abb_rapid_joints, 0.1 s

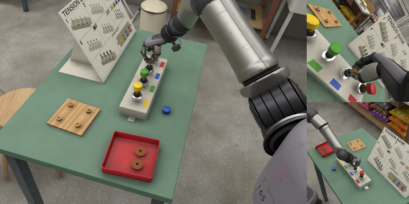R joints 139 48 -67 81 82 -50 -111, 272 -638 108, 0 0 -100, 94 -34 0, 7, tips 13 30 104, 20 50 105, 5 50 105, -8 36 46. Torso joints 774. Base. Camera 399 200 724, -13 -70 -70, -99 9 10
MoveAbsJ [138.7,47.6,-67.3,81.2,82.5,-49.9,-111.2], vmax, fine, tool0;
g_MoveTo 7.1;
Set_thumb [13.0,29.8,104.0];
Set_index [19.7,49.5,105.4];
Set_middle [5.3,49.5,104.8];
Set_ring [-8.3,35.9,46.4];
Set_torso [774.3];
Set_base [0.0,0.0,0.0];

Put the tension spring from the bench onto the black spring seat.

MoveAbsJ [137.5,49.3,-65.5,80.6,83.4,-48.8,-112.8], vmax, fine, tool0;
g_MoveTo 0.0;
Set_thumb [13.8,36.9,101.8];
Set_index [19.2,45.7,103.8];
Set_middle [5.1,46.4,103.7];
Set_ring [-8.3,35.9,46.3];
Set_base [0.1,0.1,0.0];
